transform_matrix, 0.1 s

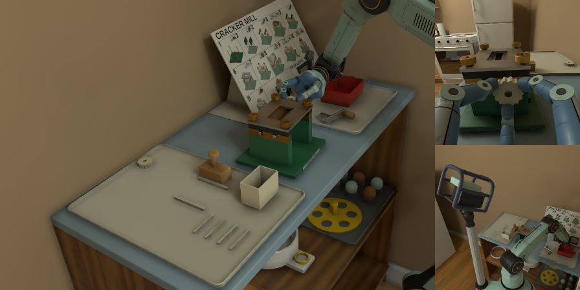R 449 -182 100, 33 94 -3, 79 -29 -54, 30, tips 0 -22 146, 21 12 146, -20 12 146. Base. Camera 303 1030 713, 25 -82 -52, -97 -24 -9
matrix: 0.517 0.790 0.329 0.449 -0.154 -0.292 0.944 -0.182 0.842 -0.539 -0.029 0.100; gripper: 0.030; thumb: 0.000 -0.022 0.146; index: 0.021 0.012 0.146; middle: -0.020 0.012 0.146
base: 0.000 0.000 0.000

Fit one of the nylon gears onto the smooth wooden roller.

matrix: 0.517 0.791 0.328 0.452 -0.154 -0.291 0.944 -0.177 0.842 -0.539 -0.029 0.100; gripper: 0.015; thumb: 0.000 -0.007 0.140; index: 0.003 0.002 0.137; middle: -0.003 0.001 0.137
